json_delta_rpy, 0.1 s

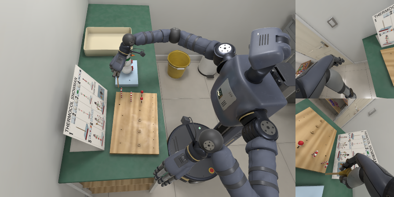R 653 -289 190, 22 -10 -97, 44 90 0, 13, tips 15 31 124, 24 58 126, 6 59 125, -11 42 56, -22 42 51. L 462 315 349, 0 0 -100, -92 -38 0, 96, tips 15 12 123, 21 -106 124, 4 -106 125, -13 -107 122, -28 -104 102. Base. Camera 619 469 1090, -12 -53 -84, -99 11 7

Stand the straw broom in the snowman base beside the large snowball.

{"right": {"position": {"x": -12.6, "y": -17.0, "z": -1.5}, "rotation": {"roll": 0.0, "pitch": -0.1, "yaw": -0.9}, "grip": 0.00}}
